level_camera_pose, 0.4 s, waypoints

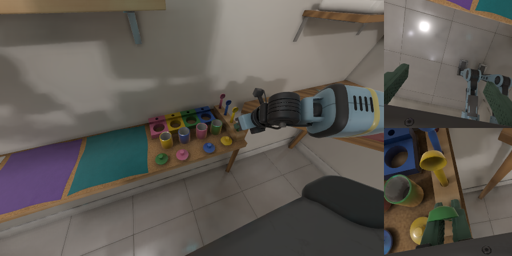R 195 374 378, -20 81 55, 94 0 33, 11. L -400 199 -11, 0 100 0, 94 0 35, 110. Base. Head -20 46. Camera 438, 0 72 70, 100 0 0
R549594345480581555594500533011 L400550247500600500594500535110 B500500500 E500500

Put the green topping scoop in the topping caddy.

R549592345480581555594500533007
